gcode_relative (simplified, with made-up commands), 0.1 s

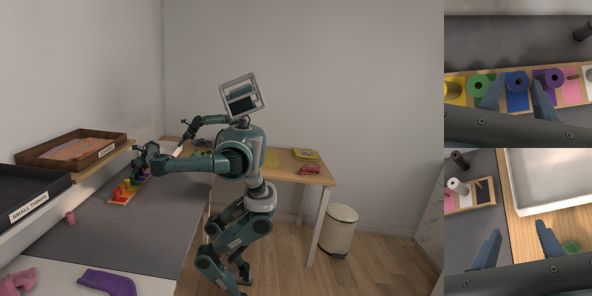R 449 -330 143, 58 1 -81, 1 -100 0, 52. L 610 -2 69, 55 -17 -82, -29 -96 0, 39. Base. Camera -22 1230 732, 11 -93 -35, -99 -14 6

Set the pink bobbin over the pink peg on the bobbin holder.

T2 G91 G1 X-8.9 Y10.8 Z2.1 A0.0 B-0.1 C0.8 S39.4
